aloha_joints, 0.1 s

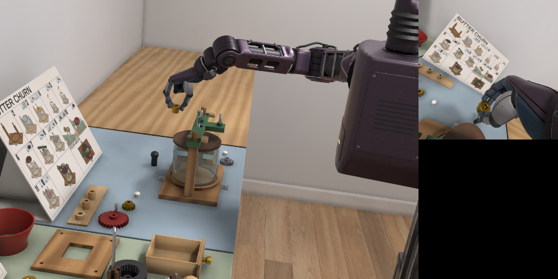R joints 51 67 -51 105 49 -61 42, 546 -325 244, 13 -1 -99, 99 -7 13, 19, tips 11 22 104, 20 53 105, 5 54 106, -8 36 47, -18 36 43. Torso joints 811. Base. Camera 157 967 710, 20 -90 -38, -96 -26 10
[0.897, 1.175, -0.890, 1.825, 0.855, -1.061, 0.726, 0.23, 0.011, 0.022, 0.104, 0.020, 0.053, 0.105, 0.005, 0.054, 0.106, -0.008, 0.036, 0.047, -0.018, 0.036, 0.043, 0.811, 0.000, 0.000, 0.000]

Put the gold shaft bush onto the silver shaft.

[0.822, 1.360, -0.879, 1.855, 1.089, -0.865, 0.488, 0.05, 0.013, 0.038, 0.100, 0.019, 0.045, 0.103, 0.005, 0.046, 0.103, -0.009, 0.036, 0.047, -0.018, 0.036, 0.043, 0.811, 0.000, 0.000, 0.000]
